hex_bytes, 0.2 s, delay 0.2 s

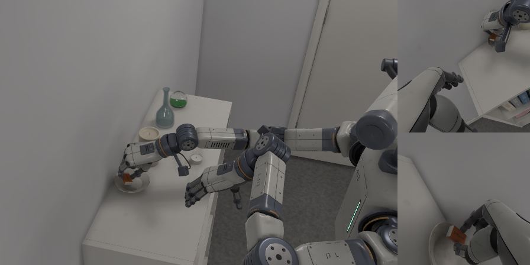R -134 938 992, -40 91 14, -89 -34 -30, 9, tips 15 30 124, 16 63 125, 7 44 63, -10 42 56, -22 41 51. L 106 793 770, 0 100 0, 98 0 -19, 96, tips 15 12 123, 21 -106 124, 4 -106 125, -13 -107 122, -28 -104 102. Camera 987, 5 61 79, 100 -8 0

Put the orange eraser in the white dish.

8167E6847800800800FFF8037D980C7FA82580D80080080E800800800800800800800800800800800800000800800800800800800800800800800800800800800800
